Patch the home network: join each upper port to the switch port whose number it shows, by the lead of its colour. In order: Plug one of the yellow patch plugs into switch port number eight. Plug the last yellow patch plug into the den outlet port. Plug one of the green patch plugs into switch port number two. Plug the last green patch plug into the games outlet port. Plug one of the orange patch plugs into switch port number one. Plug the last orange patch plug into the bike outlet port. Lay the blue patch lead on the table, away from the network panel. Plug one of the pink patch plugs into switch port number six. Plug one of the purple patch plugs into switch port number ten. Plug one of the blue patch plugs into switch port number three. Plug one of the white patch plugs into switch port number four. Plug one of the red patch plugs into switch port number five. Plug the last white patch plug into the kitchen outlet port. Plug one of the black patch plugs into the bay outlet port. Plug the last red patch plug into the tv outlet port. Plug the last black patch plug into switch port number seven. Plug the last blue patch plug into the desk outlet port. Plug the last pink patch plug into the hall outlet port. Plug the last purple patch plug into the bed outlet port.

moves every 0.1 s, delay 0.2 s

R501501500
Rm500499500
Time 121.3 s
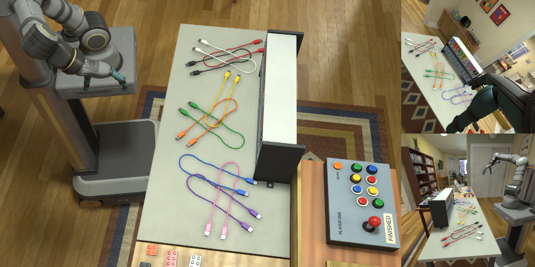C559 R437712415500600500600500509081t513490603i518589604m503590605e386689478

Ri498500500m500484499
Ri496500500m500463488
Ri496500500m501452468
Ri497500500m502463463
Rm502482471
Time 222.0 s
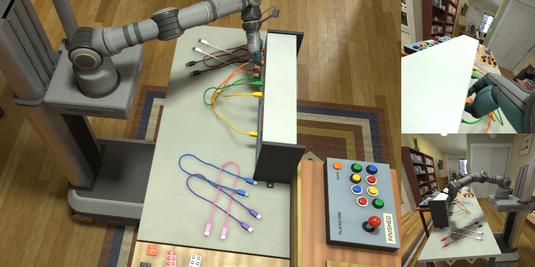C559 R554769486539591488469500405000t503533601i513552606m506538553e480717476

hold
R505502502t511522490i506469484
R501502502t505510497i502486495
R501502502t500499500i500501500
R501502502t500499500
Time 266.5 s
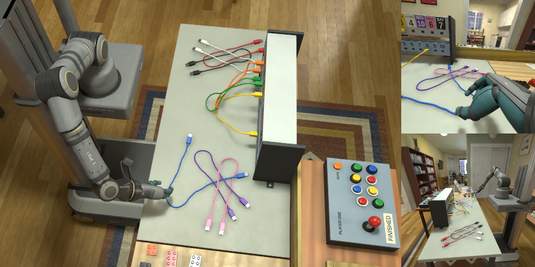C559 R471797381530577557589500454017t513518605i513560605m506536562e413704408

R521499489480497510500
R526497487474496512500
R528497486471496513500e513477515
R529497486470495514500e513479514
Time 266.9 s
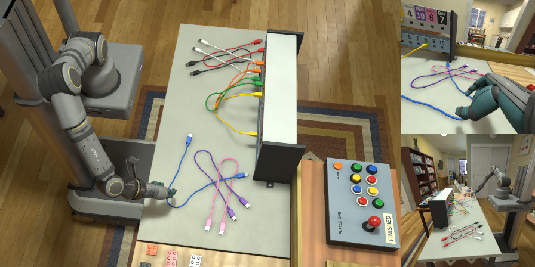C559 R476797378522586545590500456017t513518605i513560605m506536562e418699410

R530498486470495514500
R531498485469495513500
R531498485469496512500
R531499485468496512500
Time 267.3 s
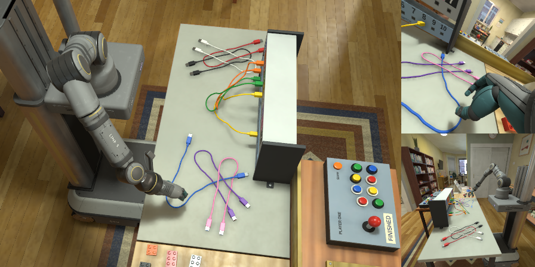C559 R484797373506599515592500460017t513518605i513560605m506536562e425695414

R531500484468496512500
R531500484468495512500e512502502
R531500485468495511500e513505501
R531500485468495511500e515508500
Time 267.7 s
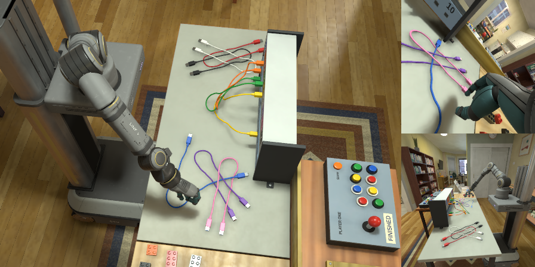C559 R494796366491597476594500466017t513518605i513560605m506536562e432695416

R530500486468496510500e516511499
R529503486469496509500e517514498
R526506487471496508500
R521512489477497506500
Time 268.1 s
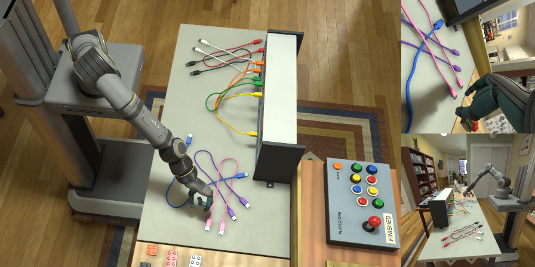C559 R501796361483584448595500470017t513518605i513560605m506536562e440699416

R515517492484498504500
R510518495491499502500
R506515498495499501500
R503510499
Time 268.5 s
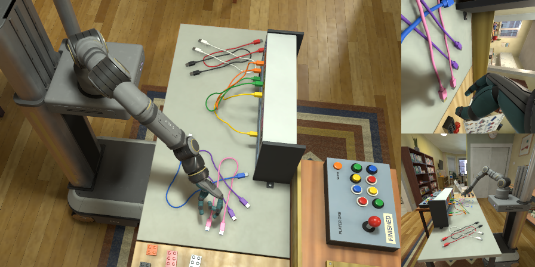C559 R507799357480568429596500473017t513518605i513560605m506536562e447707414

hold
hold
hold
hold
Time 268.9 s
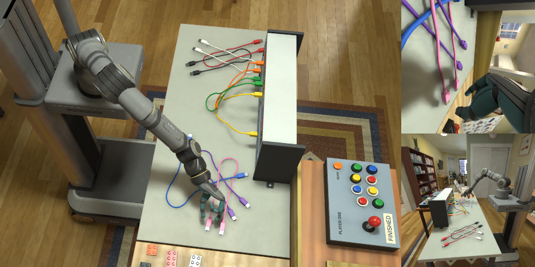C559 R508801357481565427597500474017t513518605i513560605m506536562e448709414

R502509500501499500500t500502500i500499500
R501517500501498501500t501506499i501495499m500500499
R501524499t500503500i500498500m500500501
R501526499t500503500i500498500
R501524499500499500500t500506499i500495499m500500499
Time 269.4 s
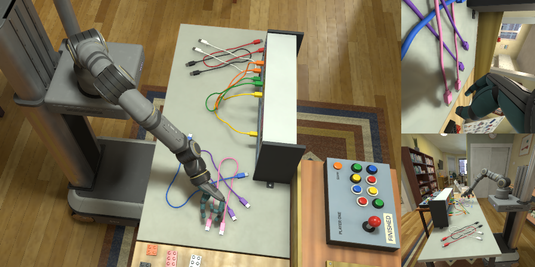C559 R508805357481566427597500475012t513522604i513557605m506536562e448712413

R502519500t500501500i500499500m499500500
R502513500t500499500
Rm500500501
hold
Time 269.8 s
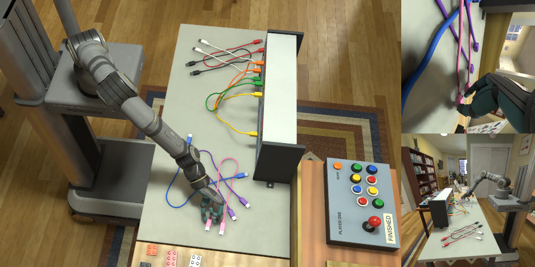C559 R508811357482566427597500476008t513525604i513555605m505536562e449717412

Rt500502500i500499500
Rt500505500i500496500
hold
Rt500504500i500496500
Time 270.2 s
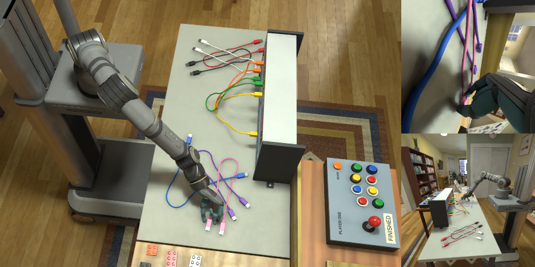C559 R508812357482566427597500476009t513524604i513555605m505536562e449717412

Rt500504500i500496500
Rt500499500i500497500
Rt500503499i500497499
Rt501508497i501493497m500500498
R501500499t501512496i501491496m500500497
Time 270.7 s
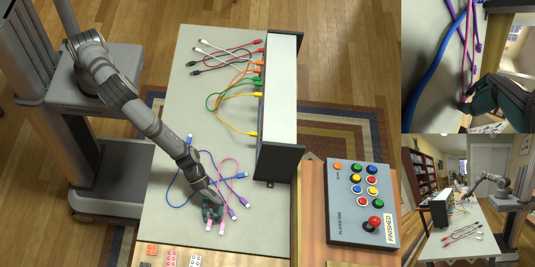C559 R508812357482566427597500476005t513526605i513552606m505536562e449717412

R501494499
R502487499i502491497m500500497
R502481499m500500497
R502480499
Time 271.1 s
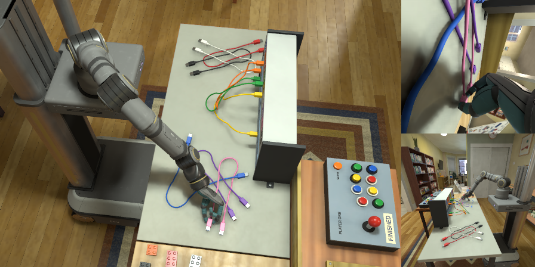C559 R508810357482566427597500476003t513528604i513551605m506537559e448716412

R501486499m500500497
R501493499
hold
Rm500500498
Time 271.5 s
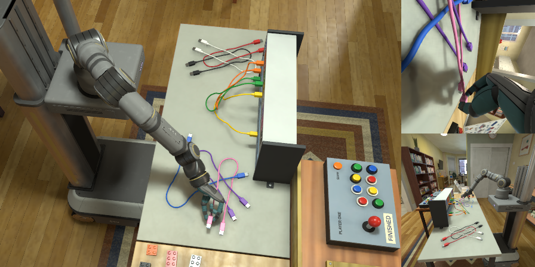C559 R508804357482566427597500476003t513529604i514551605m506537556e447711413

hold
hold
R504496504500498500500m500501498
R506490509500495500500
R509478518501489500500
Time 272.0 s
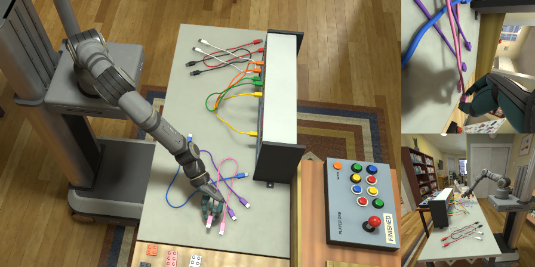C559 R508804357482566427597500477003t513529604i514551605m506537554e447711413

R511469526501484500500
R511468533502479501500e463467500
R510472536502476501500e440486484
R507479538502473501500e417513469
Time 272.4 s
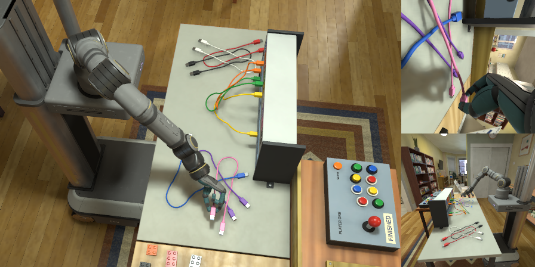C559 R511795365493567426600500491003t513529604i514551605m506538553e443703415

R504482537501470499500e409529468
R502484536500468498500e415534476
R501487535500467498500e431525488
R500491536501467498500e446515496
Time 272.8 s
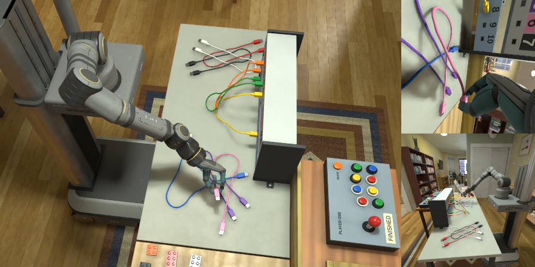C559 R512790377515569429597502522003t513529604i514551605m506538553e421709406

R499494537501466499500t502509497e459506501
R499496539502466500500e469498504
R498497539502465500500
R499498539502465501500
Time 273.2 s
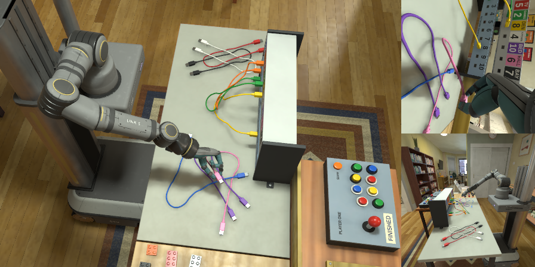C559 R513787390540569440583501556003t513529604i514551605m506538553e410712405

R499498538501466501500e498478509
R500498540501467501500e506475510
R501498541501469501500e512473511
R506499546502472501500e518475511
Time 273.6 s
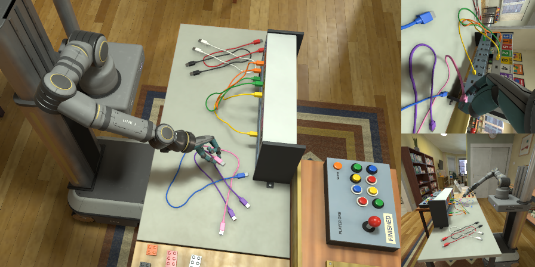C559 R513786403559570459556501583003t513528604i514551605m506538553e412707407

R510500550501477501500e522477512
R514502555501481501500e522481511
R516503558501484501500
R517504559501486501500
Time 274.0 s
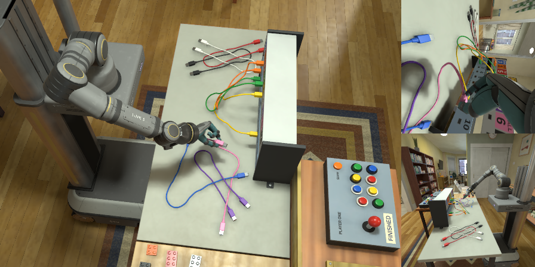C559 R515785419567571478531500595003t513528604i514551605m506538553e421701410

R518504557500487501500
R524507551500489500500
R530511543500491500500
R537514531
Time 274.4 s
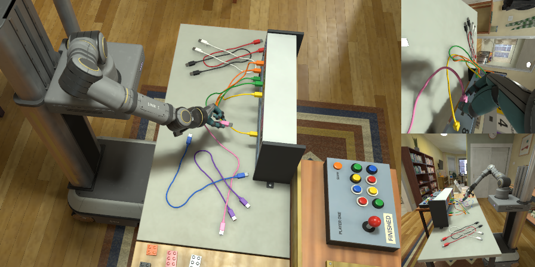C559 R521786438569571488517500599003t513528604i514551605m506538553e431701411

R541516520
R540514511
R536510504500499500500
R527507501
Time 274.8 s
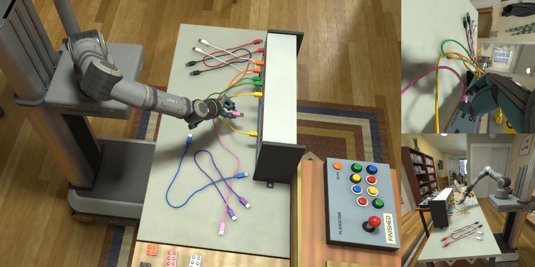C559 R532790446570571492512500599003t513528604i514551605m506538553e443706413

R519504499
R512503499
hold
hold
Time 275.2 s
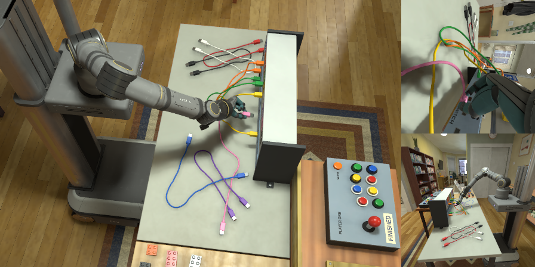C559 R539792447570571492511500599003t513528604i514551605m506538553e449708415

hold
R502501499
hold
hold
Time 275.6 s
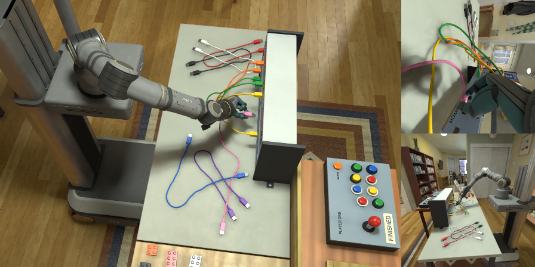C559 R540792447570571492511500599003t513528604i514551605m506538553e450708416

hold
R502502499
hold
R503502498
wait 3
R501504500500500497500
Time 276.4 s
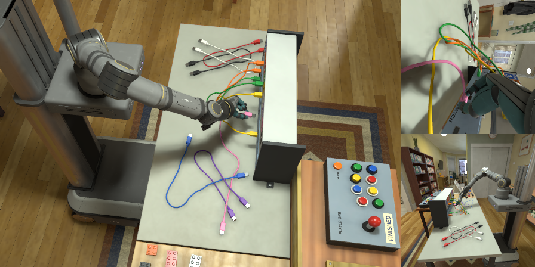C559 R540792446570571492512500599003t513528604i514551605m506538553e450708416

R500504501500500493500
R500504502499500490500
R500503502499501490500
R501502502499501493500
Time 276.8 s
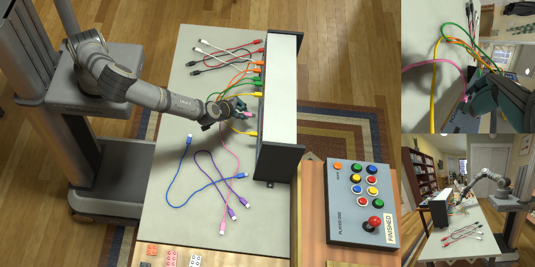C559 R540792447574567492512500599003t513528604i514551605m506538553e447712413

hold
R501501500500500498500
hold
hold
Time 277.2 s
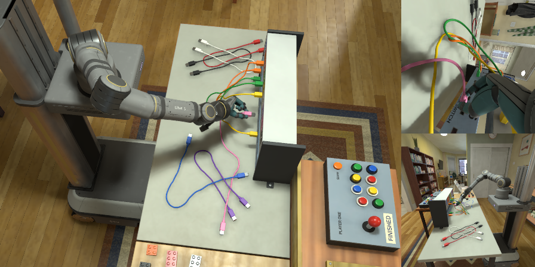C559 R540792447578562490512500599003t513528604i514551605m506538553e444716409

R502502499
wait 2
R505502500
R509502500
R511502500
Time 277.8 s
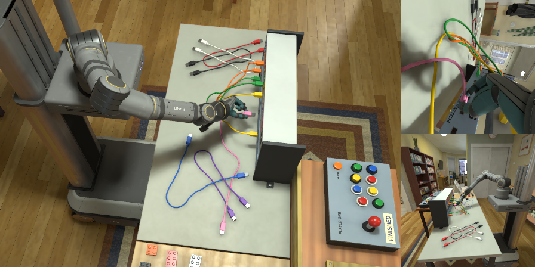C559 R540792447578562491512500599003t513528604i514551605m506538553e444716409

R512502499
R511502499
R510502498
hold
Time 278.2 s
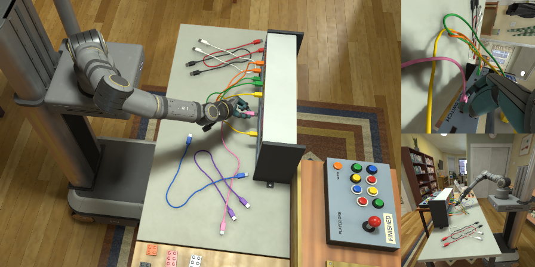C559 R543792447578562491512500599003t513528604i514551605m506538553e446716411

hold
hold
Rt499509497
hold
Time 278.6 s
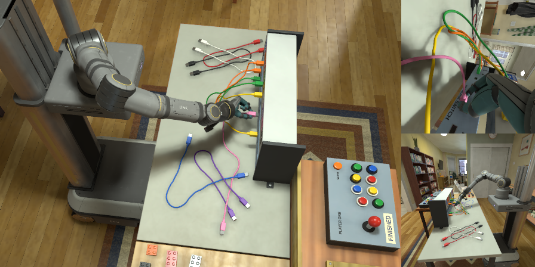C559 R544792447578562491512500599003t514529604i514551605m506538553e447716411

hold
R505502498500498500500t500517493i502482493m500500501
R507502496500495500500t502528487i505473486
R508501495500493500500t503530485i506470484
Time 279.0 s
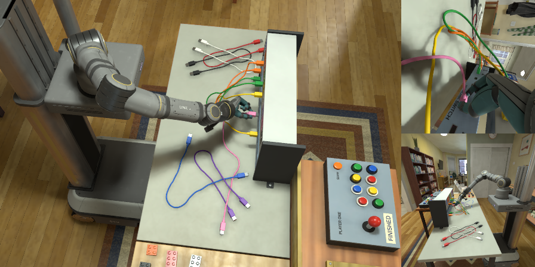C559 R544792447578562491512500599003t514529604i513551605m506538553e447716411

R509501495500492500500
R509501495500492500500
R510502496500492500500i506470483m500500499
R512502495500492500500t501529485e506492507
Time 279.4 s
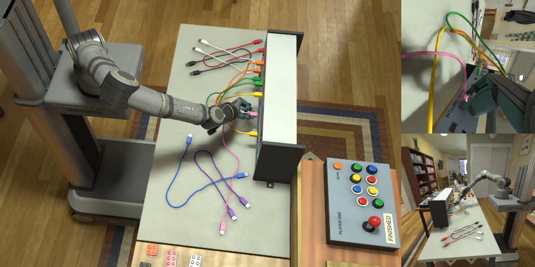C559 R545792446579562498504500600002t515530603i513551605m506538553e451715413

R513502495500492500500e507492508
R513502495500493500500e507492508
R513501495e503494505
R514501495e501496502
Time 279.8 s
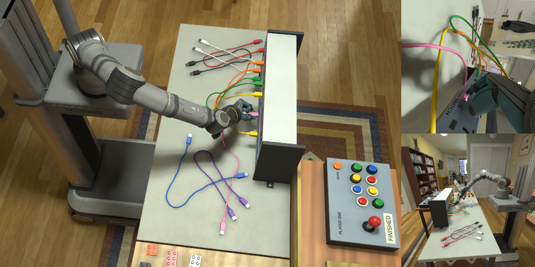C559 R546792446578562505495499600001t515531603i514551605m506538552e455714417

R516502495t502528485e499497501
R515502495e498496500
Re497496499
hold
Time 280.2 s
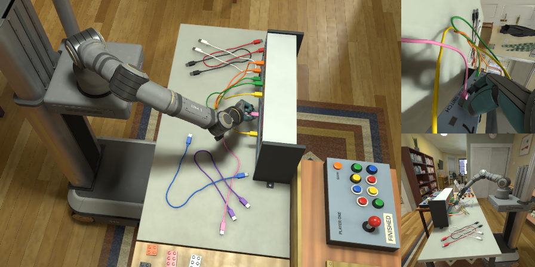C559 R548792445578562507492499600000t518534602i514553605m506538552e457715418

hold
R511503497
hold
R510503497t498519491i504474488
R505503498t499507498i501491498
R499503499t500499500i500501500
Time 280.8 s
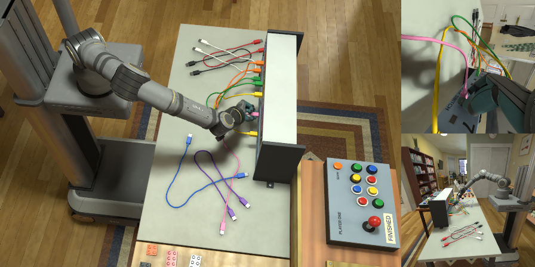C559 R548792445578562507492499600000t519534602i514554605m506538552e457715419

R498503499500500500500t500498500i500501500
R498502499t500498500i501501500
Rt500498500i500501500
R499500499t499492501i500504500m500500502
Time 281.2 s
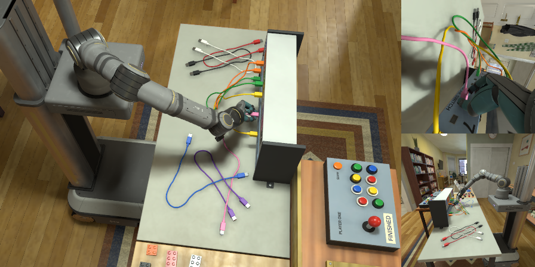C559 R548792445578562506492500600003t519532602i513557606m506538552e456714418

R498497498t496490502i499504499m500499505
R495494496t495490502m500499507
R488486492500501500500i499500500m500499506e475479491
R480480486500502500500t497496501i500499500m500500505
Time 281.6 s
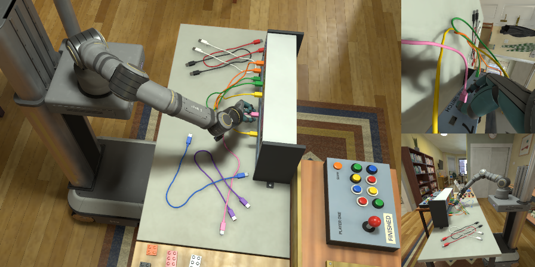C559 R546791445578562506492500600013t516523604i513561605m506537557e455712418

R471476474500506501500
R466478463500510502500
R466486449500517504500t499499500
R471496439500523505500e454476493
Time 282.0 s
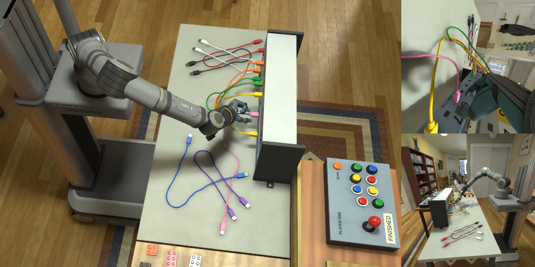C559 R538783438578563502498500600016t514519604i513560605m506536561e446705415

R477505431501527506500m500500501e460485493
R482510427501530506500e466493492
R487514426502531506500e473497493
R492516426502531506500e480502493
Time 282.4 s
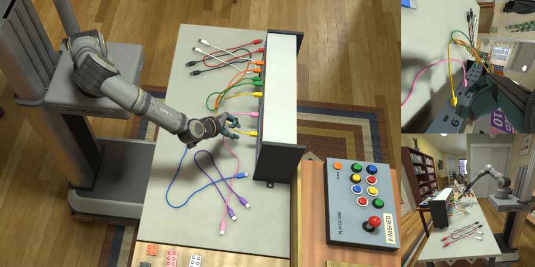C559 R528783417572567482524500597017t513519604i513560605m506536562e436700413

R503520428502529506500e492509493
R513523430502528505500
R523526435502525504500
R527528441502522504500
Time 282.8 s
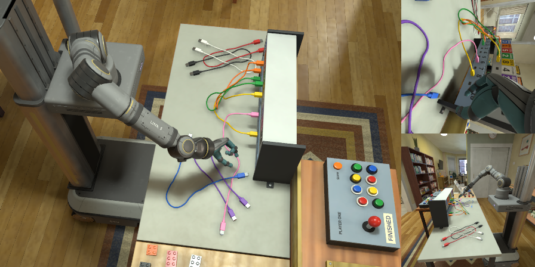C559 R527788394558572462554500584017t513519604i513560605m506536562e435704411

R525528453502517503500
R520528466501513502500
R513524480
R508518490
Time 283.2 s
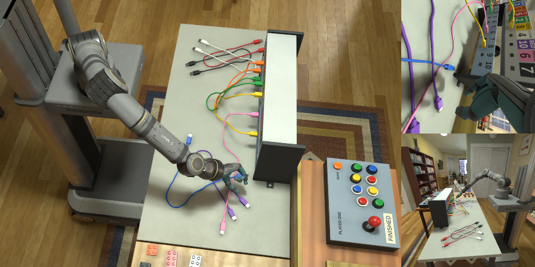C559 R534798376546575453572500570017t513519604i513560605m506536562e444714410

R505511495
hold
hold
hold
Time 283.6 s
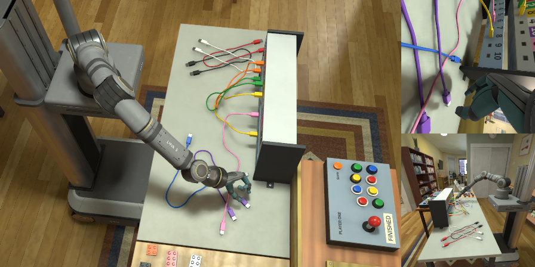C559 R535801375545575451573501568017t513519604i513560605m506536562e446718410

hold
R501509499t500501500
R501517499500500499500t500505499i500496499m500500499
R501524499t500502500i500499500m499500500
R501526499500499499500t500502500i500499500
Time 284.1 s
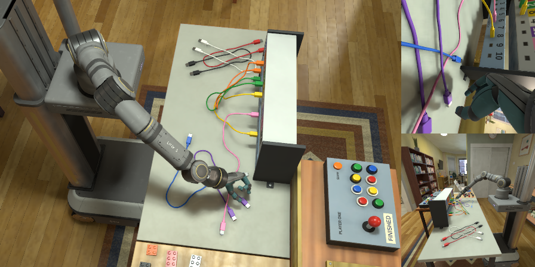C559 R535803375545575451573500568015t513520604i513559605m506536562e446719410

R501523498t500505499i500496499m500500499
R501519498t500499500i500501500m500500501
R502513498t500503500i500497500m500500499
Rt500498501i500501501m500500501
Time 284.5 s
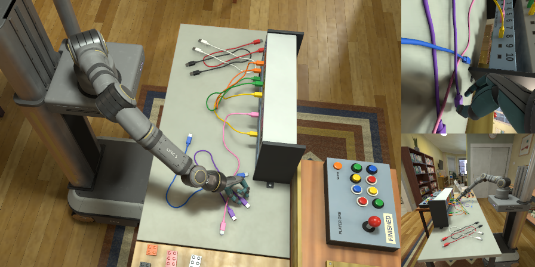C559 R534810375546574452572500569010t513524604i513556604m505536562e446725409

Rt500501500i500499500
Rt500506499i500494499m500500498
Rt500504500i500496500m500501500
hold
